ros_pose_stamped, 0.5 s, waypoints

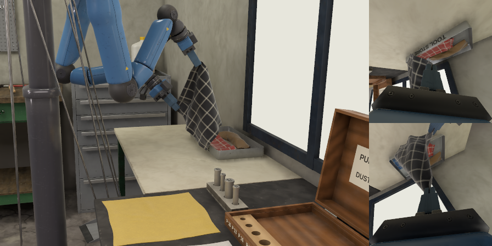R 456 -19 1166, 59 24 -77, 4 94 33, 2. L 409 95 971, 64 -30 -70, 65 70 30, 2. Base. Camera -31 -1522 1289, 27 93 -23, 96 -28 1
right_pose: {position: {x: 0.4559, y: -0.0189, z: 1.1659}, orientation: {x: 0.072, y: 0.939, z: 0.153, w: 0.300}}
right_gripper: {position: 0.0019}
left_pose: {position: {x: 0.4091, y: 0.0951, z: 0.9709}, orientation: {x: 0.390, y: 0.837, z: -0.003, w: 0.385}}
left_gripper: {position: 0.0019}
base: {forward: 0.0000, left: 0.0000, turn_left: 0.000}

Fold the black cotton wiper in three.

right_pose: {position: {x: 0.4590, y: -0.0360, z: 1.1537}, orientation: {x: 0.194, y: 0.922, z: 0.228, w: 0.245}}
right_gripper: {position: 0.0000}
left_pose: {position: {x: 0.4188, y: 0.1218, z: 0.9920}, orientation: {x: 0.462, y: 0.822, z: 0.061, w: 0.327}}
left_gripper: {position: 0.0003}
